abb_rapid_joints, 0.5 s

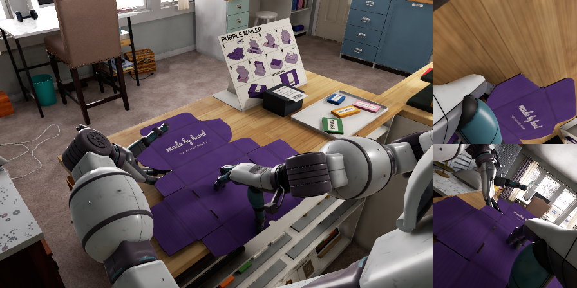R joints 47 30 -68 129 -8 -95 71, 526 22 26, 24 0 -97, 97 0 24, 119, tips 22 -18 149, 30 133 151, 6 133 153. L joints 49 20 -17 79 78 -91 111, 766 72 95, 1 -100 0, -1 0 100, 119, tips 21 17 150, 30 -133 152, 6 -135 152. Torso joints 532. Base. Camera 99 492 652, 61 -56 -57, -68 -74 0
T_ROB_R: MoveAbsJ [46.7,29.7,-68.5,128.9,-7.6,-94.6,70.6], vmax, fine, tool0;
T_ROB_R: g_MoveTo 119.0;
T_ROB_R: Set_thumb [22.0,-17.8,149.5];
T_ROB_R: Set_index [29.9,133.1,151.5];
T_ROB_R: Set_middle [5.8,133.2,152.9];
T_ROB_L: MoveAbsJ [49.3,20.1,-16.7,78.8,78.1,-90.6,111.0], vmax, fine, tool0;
T_ROB_L: g_MoveTo 119.0;
T_ROB_L: Set_thumb [21.0,17.2,150.3];
T_ROB_L: Set_index [29.7,-133.1,152.0];
T_ROB_L: Set_middle [6.5,-134.9,152.3];
Set_torso [531.8];
Set_base [0.0,0.0,0.0];

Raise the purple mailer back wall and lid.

T_ROB_R: MoveAbsJ [48.7,27.1,-61.6,124.4,11.2,-99.1,66.4], vmax, fine, tool0;
T_ROB_R: Set_thumb [21.3,-17.7,149.3];
T_ROB_R: Set_index [29.8,133.8,151.1];
T_ROB_R: Set_middle [5.6,134.4,152.1];
T_ROB_L: MoveAbsJ [49.1,20.3,-16.4,79.3,78.4,-90.8,111.0], vmax, fine, tool0;
T_ROB_L: Set_thumb [21.1,16.7,150.2];
T_ROB_L: Set_index [29.6,-133.2,151.5];
T_ROB_L: Set_middle [5.2,-138.8,151.5];
Set_base [0.1,-0.1,0.0];
